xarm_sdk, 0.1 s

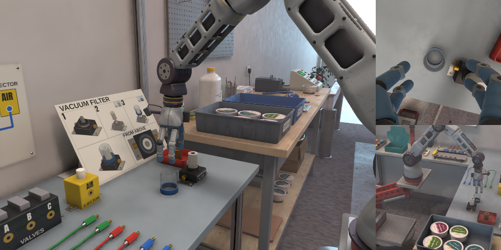R 855 -107 130, 7 2 -100, 32 -95 0, 92, tips 18 -54 147, 18 54 147, -18 54 146, -18 -53 146. Camera 387 584 451, 49 -83 -27, -86 -50 -1
arm.set_servo_cartesian([855.2, -107.0, 130.5, 179.7, -3.9, 18.7])
arm.set_gripper_position(619)
arm.move_thumb(18.1, -54.1, 146.7)
arm.move_index(18.4, 53.8, 146.9)
arm.move_middle(-18.4, 53.6, 146.5)
arm.move_ring(-18.4, -53.5, 146.4)

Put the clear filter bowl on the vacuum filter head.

arm.set_servo_cartesian([856.2, -97.0, 102.4, 180.0, -0.6, 20.4])
arm.set_gripper_position(622)
arm.move_thumb(18.1, -53.5, 146.7)
arm.move_index(18.4, 54.2, 146.8)
arm.move_middle(-18.4, 53.5, 146.4)
